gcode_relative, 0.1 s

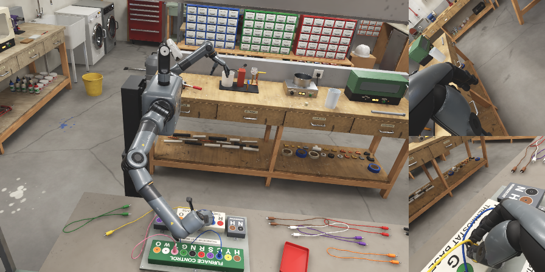R 306 -482 84, -42 59 -69, 89 41 -18, 0, tips 17 36 124, 24 51 125, 6 44 72, -13 40 63. L 331 637 358, 0 0 -100, -100 0 0, 96, tips 17 13 122, 29 -106 123, 6 -107 125, -18 -107 121. Base. Camera 338 -1538 1185, -3 85 -53, 99 8 8

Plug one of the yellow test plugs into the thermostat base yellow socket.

T1 G91 G1 X-0.7 Y0.0 Z-2.8
